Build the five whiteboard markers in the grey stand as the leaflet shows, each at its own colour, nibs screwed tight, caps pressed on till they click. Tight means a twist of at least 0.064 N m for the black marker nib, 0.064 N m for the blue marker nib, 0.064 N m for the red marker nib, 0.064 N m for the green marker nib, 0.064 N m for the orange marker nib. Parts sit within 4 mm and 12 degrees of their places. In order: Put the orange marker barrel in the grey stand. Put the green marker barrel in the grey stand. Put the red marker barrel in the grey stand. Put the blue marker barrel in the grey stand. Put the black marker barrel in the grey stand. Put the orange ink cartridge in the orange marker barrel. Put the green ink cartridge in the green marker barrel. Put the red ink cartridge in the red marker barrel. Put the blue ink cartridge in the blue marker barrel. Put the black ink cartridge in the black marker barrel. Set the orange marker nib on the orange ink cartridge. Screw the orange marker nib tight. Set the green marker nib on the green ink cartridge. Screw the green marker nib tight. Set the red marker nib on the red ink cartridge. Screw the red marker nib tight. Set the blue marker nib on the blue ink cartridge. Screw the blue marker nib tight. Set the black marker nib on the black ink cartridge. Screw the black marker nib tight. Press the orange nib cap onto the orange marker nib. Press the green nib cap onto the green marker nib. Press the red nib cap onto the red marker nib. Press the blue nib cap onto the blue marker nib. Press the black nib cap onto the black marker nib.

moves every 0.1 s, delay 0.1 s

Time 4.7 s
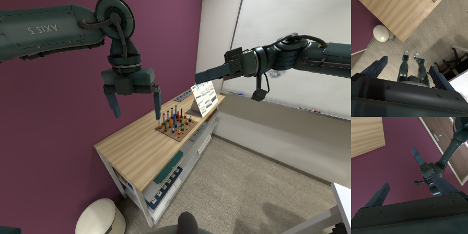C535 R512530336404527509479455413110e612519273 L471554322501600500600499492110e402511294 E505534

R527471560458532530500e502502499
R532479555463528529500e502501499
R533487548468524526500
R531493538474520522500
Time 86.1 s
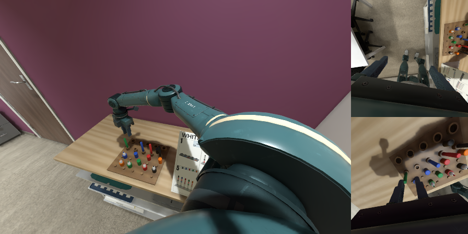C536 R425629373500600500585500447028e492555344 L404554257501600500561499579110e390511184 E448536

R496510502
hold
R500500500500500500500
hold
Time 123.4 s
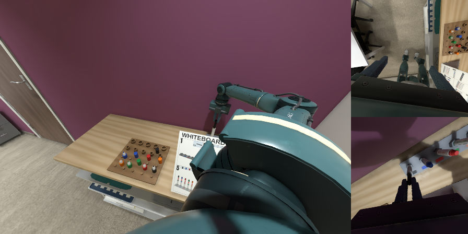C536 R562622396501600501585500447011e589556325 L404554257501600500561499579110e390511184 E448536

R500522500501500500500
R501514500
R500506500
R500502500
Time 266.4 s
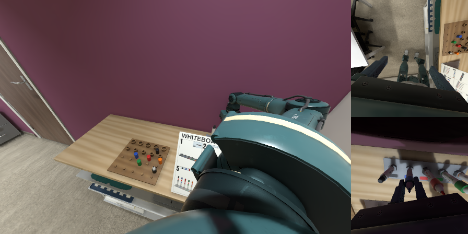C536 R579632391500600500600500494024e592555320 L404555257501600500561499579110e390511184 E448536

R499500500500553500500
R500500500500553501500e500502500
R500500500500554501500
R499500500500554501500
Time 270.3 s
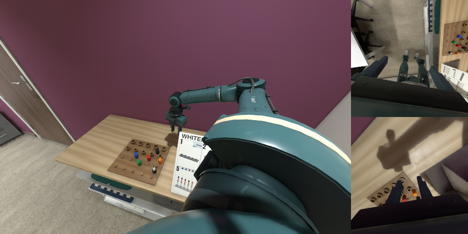C536 R496627374501600500582499443039e564548346 L404555257501600500561499579110e390511184 E448536

R454519461500467501500e461499514
R462518454501467500500
R470518448501469500500
R477519445500471500500
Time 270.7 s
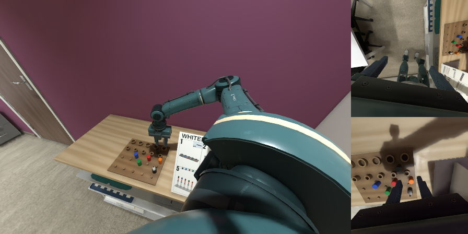C536 R479634359501600500599499484039e547549352 L404555257501600500561499579110e390511184 E448536

R481521447499473500500
R485521459499479501500e472509502
R492520478500489501500e481506501
R497514492500496500500
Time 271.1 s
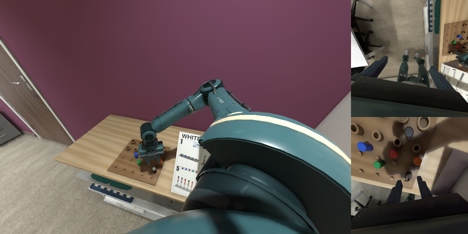C536 R470644336500600500597500525039e534553353 L405555257501600500561499579110e390511184 E448536

R499507498
hold
hold
hold
hold
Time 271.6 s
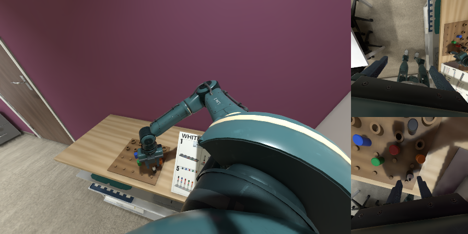C536 R469647335500600500596500526039e531554354 L404555257501600500561499579110e390511184 E448536

R501505501
R501512501
R501519500
R500523500
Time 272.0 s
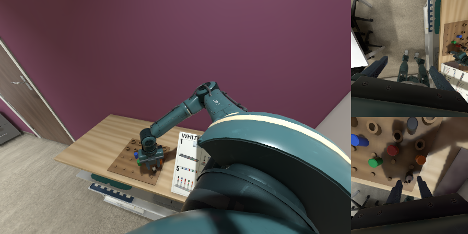C536 R469649335500600500597500526039e531555353 L404555257501600500561499579110e390511184 E448536

R500520500
R500514500
R500507500
hold
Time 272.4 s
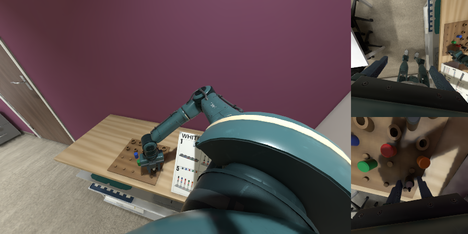C536 R469658335500600500597500526039e528559353 L404555257501600500561499579110e390511184 E448536

hold
R500500500500500500480
hold
hold
hold
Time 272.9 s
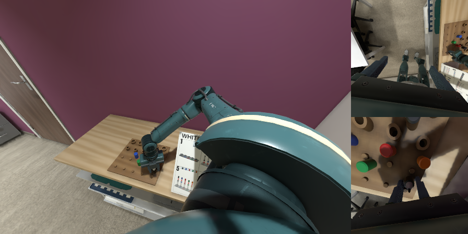C536 R469658335500600500597500526027e528559353 L404555257501600500561499579110e390511184 E448536

hold
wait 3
R500492500
R500482500
R500467500
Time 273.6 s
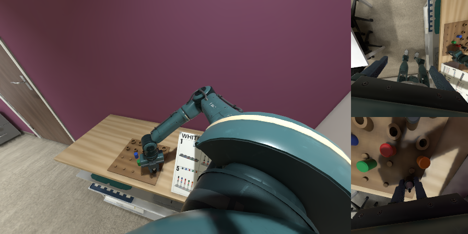C536 R469657335500600500597500526024e528559353 L404555257501600500561499579110e390511184 E448536

R500453500e515477502
R501444502500499500500e519474501
R504441505500497500500e523476499 Le500499499
R512439515500492500500e532479496 Le500500500
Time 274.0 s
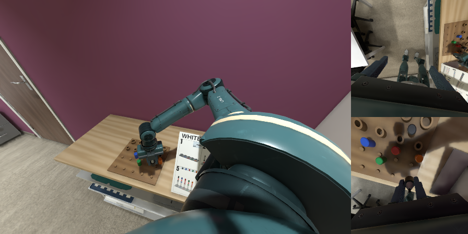C536 R470638335500600500596500527024e535550353 L405555257501600500561499579110e390511184 E448536

R520439526499486500500e539483492
R528441537499481499500
R533445544500477499500
R537451547500475500500
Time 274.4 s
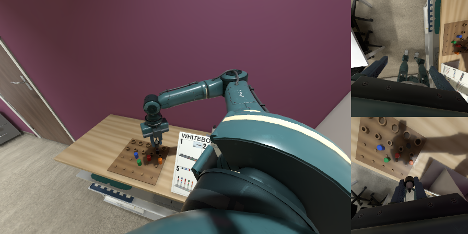C536 R477612346499600500590501544024e552543350 L404555257501600500561499579110e390511184 E448536

R541457546500474500500
R545464542500473499500
R549471538501473499500
R552483535501474499500
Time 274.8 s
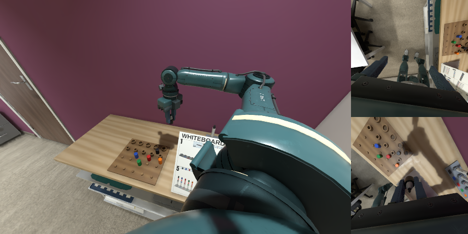C536 R494593365499600499566501575024e567544344 L404555257501600500561499579110e390511184 E448536

R554495532501474499500
R555509529501474500500
R557521526501474500500
R558531523501475499500e522514479
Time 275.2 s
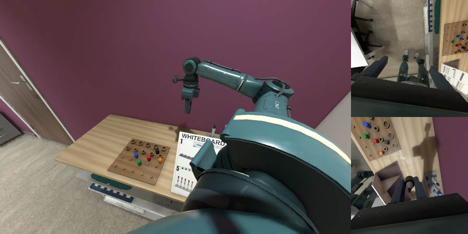C536 R517590379499600500533500595024e578549336 L404555257501600500561499579110e390511184 E448536

R558539522501475499500e519514480
R557544521501475500500e515512483
R557546520501475500500
R555543519501476499500
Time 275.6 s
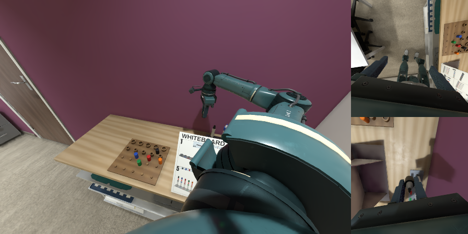C536 R542606388499600500495500600024e586555328 L405555257501600500561499579110e390511184 E448536

R549537517501479499500
R531528512501486499500
R514519506501494499500
R504510502
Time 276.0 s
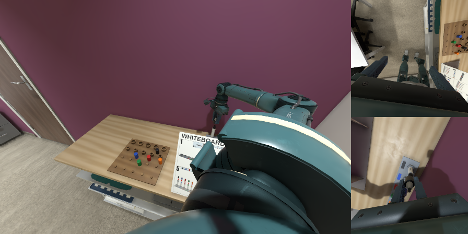C536 R561622395500600499466501594024e588555326 L404555257501600500561499579110e389511184 E448536

hold
hold
hold
hold
R499505500500498500500
